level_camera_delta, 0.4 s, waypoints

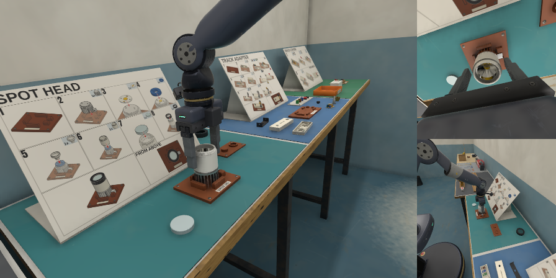R -29 230 514, 0 100 -1, 60 0 80, 78. Base. Camera 308, -3 35 94, 100 8 0

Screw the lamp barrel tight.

R500500500500505500460 B500500500
